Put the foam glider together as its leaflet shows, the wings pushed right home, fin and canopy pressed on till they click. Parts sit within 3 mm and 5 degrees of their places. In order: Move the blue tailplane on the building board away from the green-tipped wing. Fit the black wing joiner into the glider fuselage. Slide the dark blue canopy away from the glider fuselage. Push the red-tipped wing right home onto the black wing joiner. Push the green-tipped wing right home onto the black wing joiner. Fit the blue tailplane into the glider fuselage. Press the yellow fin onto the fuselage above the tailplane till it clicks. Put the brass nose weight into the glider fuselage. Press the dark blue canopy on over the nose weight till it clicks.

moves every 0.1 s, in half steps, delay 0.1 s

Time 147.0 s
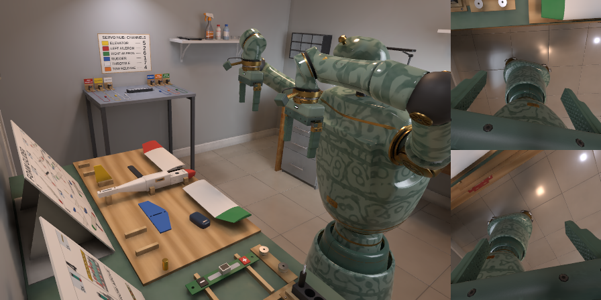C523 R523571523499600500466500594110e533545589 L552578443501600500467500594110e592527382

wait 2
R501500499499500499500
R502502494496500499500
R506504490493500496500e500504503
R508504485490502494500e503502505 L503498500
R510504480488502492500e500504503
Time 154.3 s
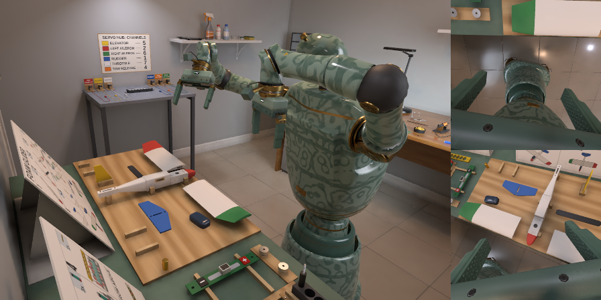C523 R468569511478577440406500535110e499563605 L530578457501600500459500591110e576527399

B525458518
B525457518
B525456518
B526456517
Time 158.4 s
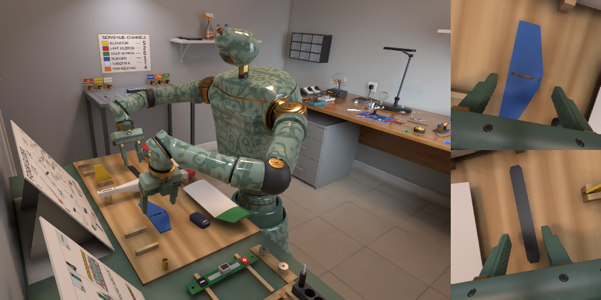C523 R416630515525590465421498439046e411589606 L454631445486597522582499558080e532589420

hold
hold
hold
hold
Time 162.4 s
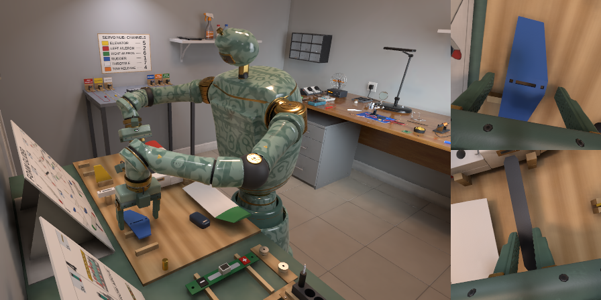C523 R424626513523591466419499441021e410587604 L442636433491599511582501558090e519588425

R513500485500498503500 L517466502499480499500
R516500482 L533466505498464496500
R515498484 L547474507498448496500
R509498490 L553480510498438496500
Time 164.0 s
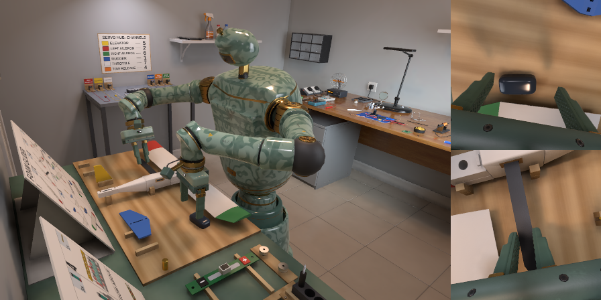C523 R427626509523591466419498441021e410587600 L480627439499600500443499582090e549571414

L517522505501480499500
R500500500 L509516502
hold
hold
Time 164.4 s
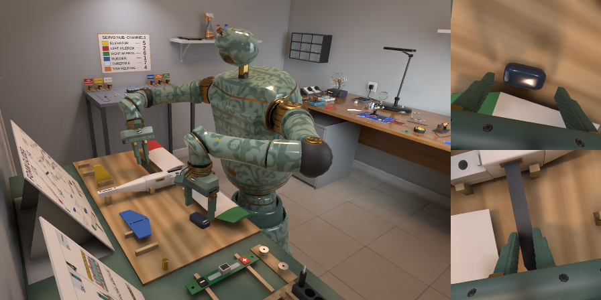C523 R427626509523591466419498441021e410587600 L485631440500600501429499571090e553572414

hold
R512498487501500499500 L500516497499500499500
R524498470 L500534494
R531498456 L501538496
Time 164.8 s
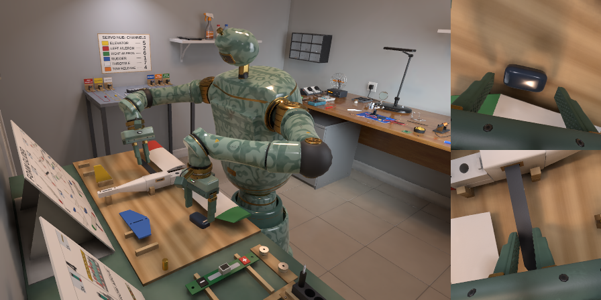C523 R428626507523591467419499441021e409587598 L485633440501600501430500571090e553572414

R535500451 L501530499
R537500452 L500516500
R535498454
R530498460
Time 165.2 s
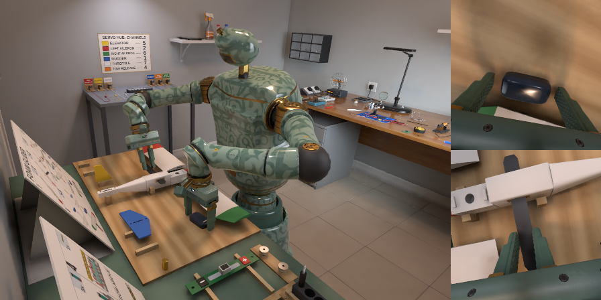C523 R437626496523592467419499441021e409587584 L485638439501600501430500571090e552575414

R522498469500500500500
R516498479
R511500488
R505500494
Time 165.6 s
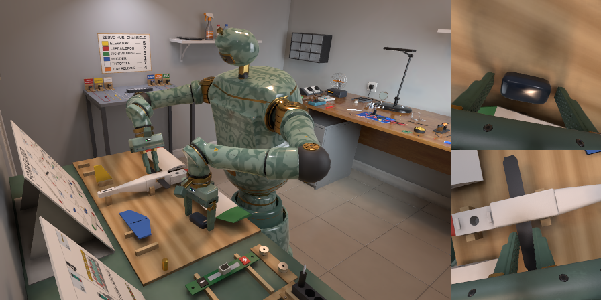C523 R440626491523592468420499441021e410587579 L485638439501600501430500571090e552575414

hold
hold
R501498501
R501498501500500500540 L501500501499500499460
R501498501500500500540 L501500501499500499460
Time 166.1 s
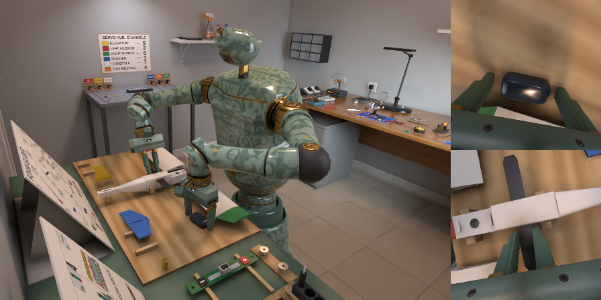C523 R440626490523592467419499441025e410587578 L485638439501600501430500571082e552575414

R501500501500500500540 L501498501500500500460
R501500501500500500540 L500498500500500500490
R500498500500500500540 L500498500500500500490
R500498500500500500515 L501500501500500500490
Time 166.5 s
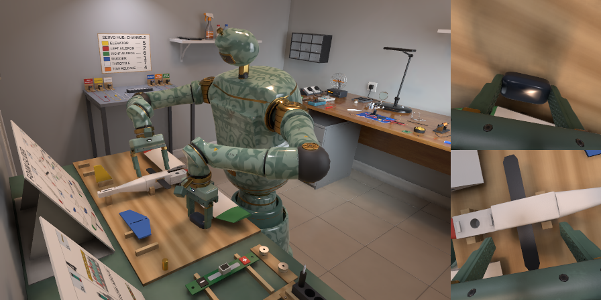C523 R440626490523592467419500441106e410587578 L485638439501600500430501571065e552575414

hold
hold
R502498504 L501496499
R504486511 L507488493
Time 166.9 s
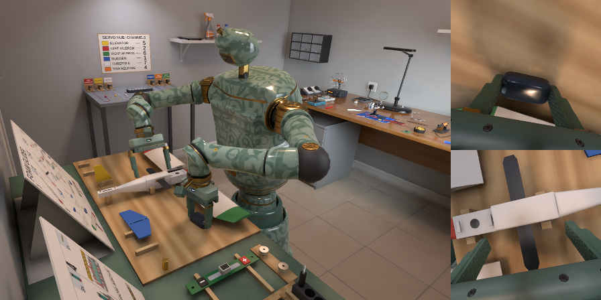C523 R440626490523592467419500441110e410587578 L485638439501600500430501571065e552575414

R507474525497500500500 L519482482
R517474553494500498500 L539486462
R526482576491500495500 L555494447
R531486592491500495500 L558498444
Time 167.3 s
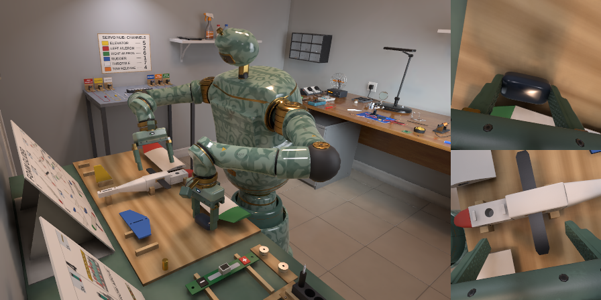C523 R443622499524590465419499441110e409585584 L491636433501600501430500571065e558574414

R531486594493500493500 L551500449
R528488586494500495500 L536508465
R523494571496500496500 L520516480
R516508546497500497500 L508512491
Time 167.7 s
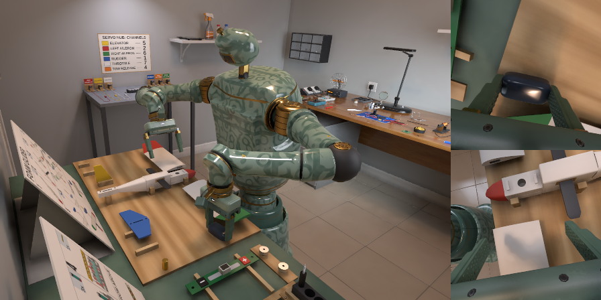C523 R449619517527587459419498441110e410585605 L500637424501600501430500571065e571575416

R509518524
R503516508 L501500501500498500500
hold
hold
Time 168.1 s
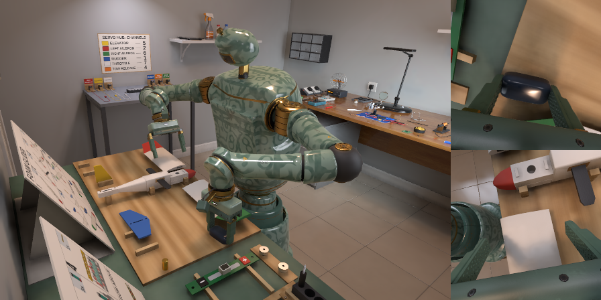C523 R450622522528586458419498441110e412587613 L501638423501600500429501570065e572575416

hold
L499500501500500500523
hold
hold
hold
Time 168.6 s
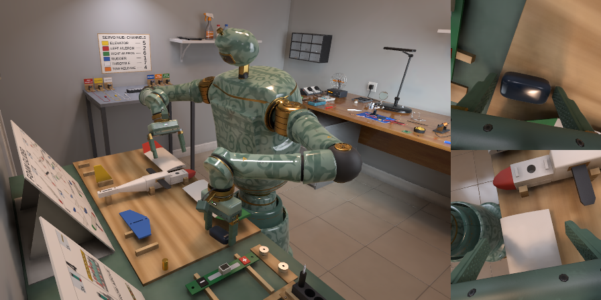C523 R450622522528587458419498441110e412587613 L500638423501600500429501570088e571575416

R501508501 L501484501
R501528501499500499500 L499460501500502500500
R500542500500500497500 L488448511500510503500
R500544500 L473448527499526507500
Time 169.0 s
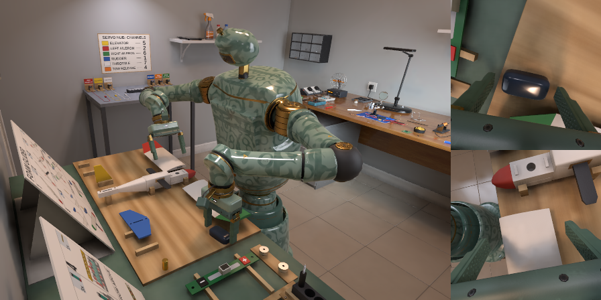C523 R450625522528586458419498441110e413588613 L500635424501600501429501571088e572574416

R501540501 L457460542498542511500
R501534501 L447476554498554514500
R500524503 L441486560498558517500
L439490563498560517500
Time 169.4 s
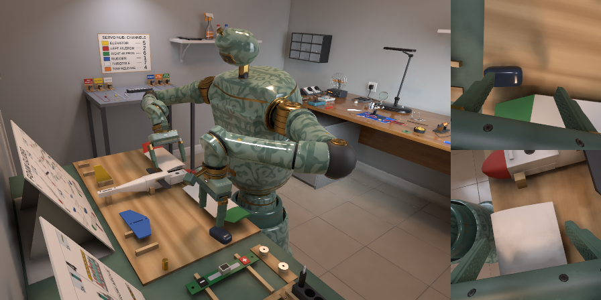C523 R450634522529586458419499441110e414593614 L492626432494600500452497588088e566572415

L439490563498560517500
L440488565498560517500
L441488563498558517500
L440486565498560517500
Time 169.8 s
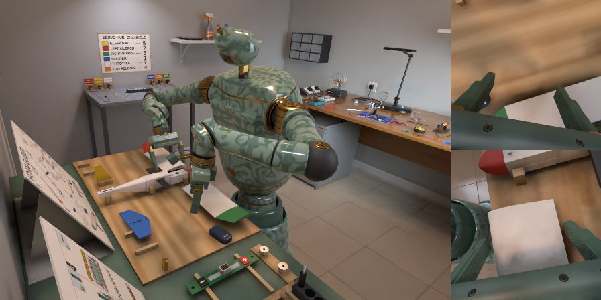C523 R450635522529586458419499441110e414594614 L477624447481598505502495600088e552575414

L442486566501560517500
L442484566504560517500
L442484566504560517500
L443482567507560517500
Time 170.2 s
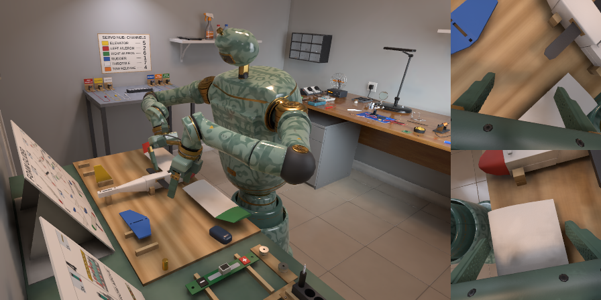C523 R450635522529586458419499441110e414594614 L466621459474595515540497591088e543578415

L450482563509556514500
L457482555509548511500
L469494542506536508500
L480512525503522505500
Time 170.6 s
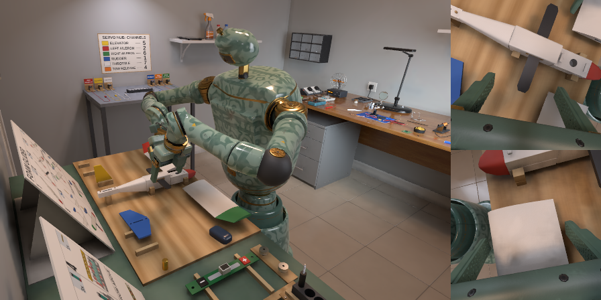C523 R450635522529586458419499441110e414594614 L455618472474592531574498567088e530582419

L492516512503510503500
hold
hold
hold
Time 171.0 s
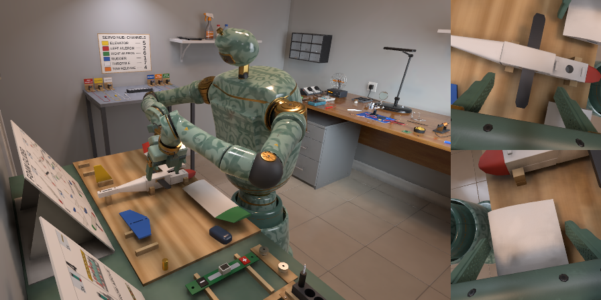C523 R450635522529586458419499441110e414594614 L452620476476590536581499559088e527585421

hold
R500500500500500500480 L500500500500500500460
L500500500500500500460
L501500501499500501473
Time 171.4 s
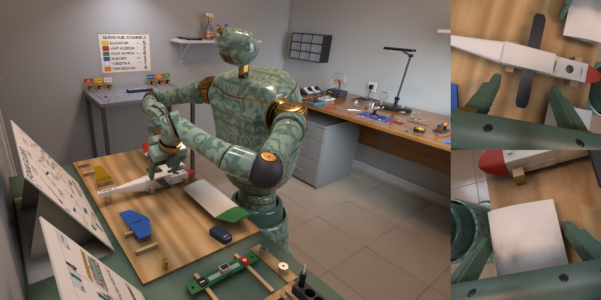C523 R450635522529586458419499441093e414594614 L452620476476590536581499559055e527585421

hold
R499488499 L501508501
R491470495 L503528503
R472456486 L504540504497500500500
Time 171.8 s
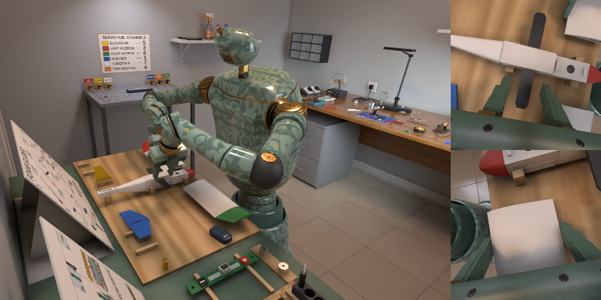C523 R449634522529586458419499441093e414594614 L452621476475590535581500559044e527585421

R447450475 L503538500
R429460469 L501526501
R417480464
R420502464
